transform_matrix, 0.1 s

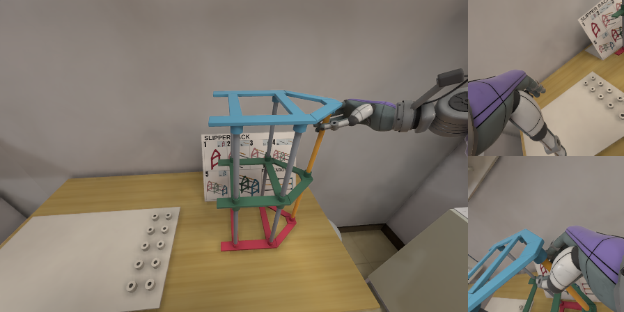R 536 -217 419, -8 92 -37, 100 9 -1, 21, tips 15 29 124, 21 64 125, 4 64 125, -13 63 122. L 295 456 365, 0 0 -100, -100 0 0, 96, tips 15 12 123, 21 -106 124, 4 -106 125, -13 -107 122. Base. Head 0 36. Camera 154 0 596, 81 0 -59, 0 -100 0
right matrix: -0.027 0.996 -0.082 0.536 0.371 0.087 0.924 -0.217 0.928 -0.006 -0.372 0.419; gripper: 0.021; thumb: 0.015 0.029 0.124; index: 0.021 0.064 0.125; middle: 0.004 0.064 0.125; ring: -0.013 0.063 0.122
left matrix: -0.001 -1.000 0.003 0.295 -1.000 0.001 -0.003 0.456 0.003 -0.003 -1.000 0.365; gripper: 0.096; thumb: 0.015 0.012 0.123; index: 0.021 -0.106 0.124; middle: 0.004 -0.106 0.125; ring: -0.013 -0.107 0.122
base: 0.000 0.000 0.000
head: 0.000 0.629

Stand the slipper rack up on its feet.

right gripper: 0.015; thumb: 0.015 0.031 0.124; index: 0.021 0.060 0.125; middle: 0.004 0.060 0.125; ring: -0.013 0.059 0.122
